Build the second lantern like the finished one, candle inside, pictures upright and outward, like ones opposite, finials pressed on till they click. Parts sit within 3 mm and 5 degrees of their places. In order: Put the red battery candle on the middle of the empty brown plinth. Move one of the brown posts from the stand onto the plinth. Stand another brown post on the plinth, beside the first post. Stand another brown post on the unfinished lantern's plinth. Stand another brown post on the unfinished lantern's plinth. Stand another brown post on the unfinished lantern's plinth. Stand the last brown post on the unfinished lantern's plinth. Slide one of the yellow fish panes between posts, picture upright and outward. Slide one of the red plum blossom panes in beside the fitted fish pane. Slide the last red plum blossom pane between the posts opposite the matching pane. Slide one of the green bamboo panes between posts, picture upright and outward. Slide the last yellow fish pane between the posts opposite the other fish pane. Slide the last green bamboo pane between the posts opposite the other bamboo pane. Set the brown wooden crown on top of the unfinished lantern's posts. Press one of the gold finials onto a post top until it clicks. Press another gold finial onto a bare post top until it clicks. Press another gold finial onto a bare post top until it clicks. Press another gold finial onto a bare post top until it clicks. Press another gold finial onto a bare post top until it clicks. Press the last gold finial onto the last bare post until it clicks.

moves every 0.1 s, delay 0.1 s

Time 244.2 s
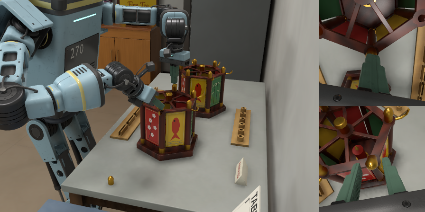C524 R501611511552567553571500430033e407582442 L515611561500600500418500557000e508558637

R504506504
R502503502
hold
hold
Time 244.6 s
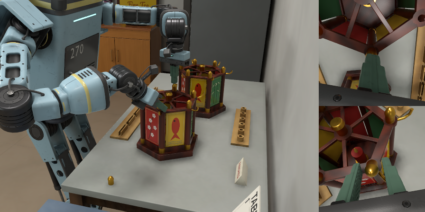C524 R502613513552567553571500430033e408583442 L515611561500600500418500557000e508558637

hold
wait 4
R500499500500500500467
hold
R500500500
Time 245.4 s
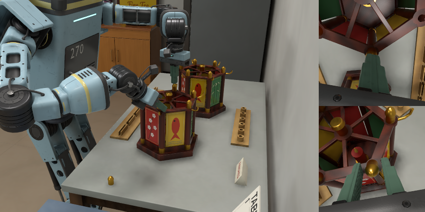C524 R502613513552567553571500430023e408583442 L515611561500600500418500557000e508558637

hold
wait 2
R498497497
R496494496499500501500
R497490497494500506500
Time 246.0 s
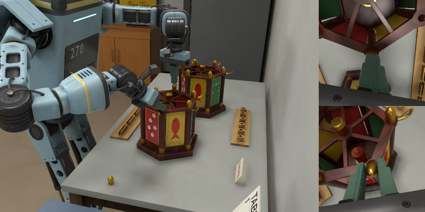C524 R502613512552567553571500430019e408583442 L515611561500600500418500557000e508558637

R499488500490500511500
R502492502488500513500e532487506
R503499502487500514500
R502501501487500514500
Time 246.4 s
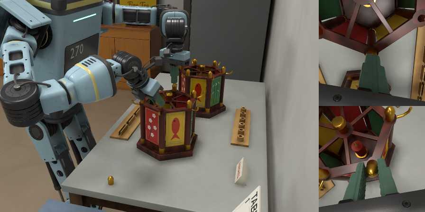C524 R501609512541581541571500430019e420578444 L515611561500600500418500557000e508558637

R501501501487500513500
R502501502487500513500
R502501502487500513500
R502501502487499513500
